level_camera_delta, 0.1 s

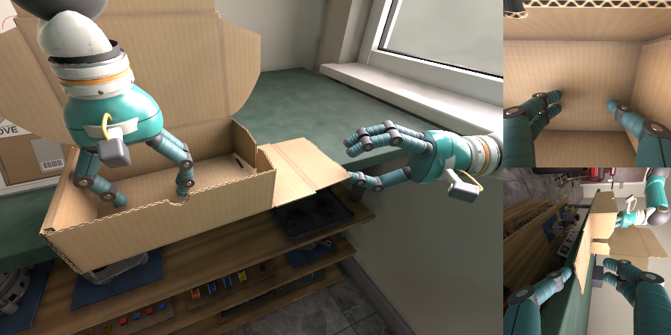R 165 215 288, -98 16 12, -17 -98 -7, 46, tips 0 -32 145, 12 31 146, -12 31 146. L -146 217 226, -2 100 6, -93 1 -36, 65, tips 0 37 145, 12 -44 145, -12 -46 147. Base. Head -27 38. Camera 1036, 0 62 79, 100 0 0

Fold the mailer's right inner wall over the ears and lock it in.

R499501500500500500501t500499500i500500500m500500500 L494514497499500501513t500511501i500498501m500500500 B500500500
